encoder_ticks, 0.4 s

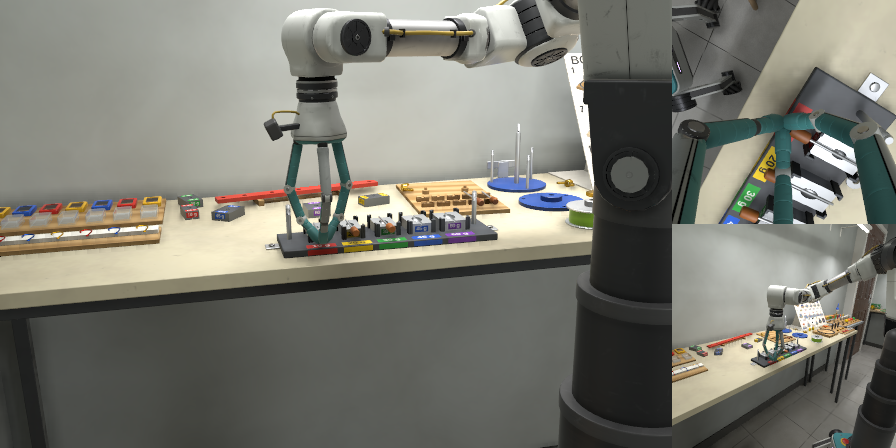R joints 55 37 -77 113 61 -92 113, 493 -99 33, 0 0 -100, 76 -65 0, 0, tips 0 -6 199, 5 2 200, -5 2 200. Torso joints 419. Base. Camera -183 697 342, 61 -75 -27, -78 -63 -3
2679,2468,1170,3339,2741,998,3339,0,0,-6,199,5,2,200,-5,2,200,419,0,0,2048

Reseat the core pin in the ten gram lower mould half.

2680,2471,1172,3333,2742,1000,3332,0,0,-3,197,-2,1,198,1,0,197,419,0,0,2048
